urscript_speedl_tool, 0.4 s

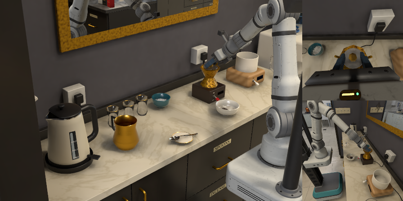R 292 732 1873, -51 71 48, 69 0 73, 47. Camera 912, 0 45 90, 100 0 0

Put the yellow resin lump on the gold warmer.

speedl(in_tool([0.004, 0.001, -0.023, 0.00, 0.00, 0.00]), a=5)
rq_move(135)
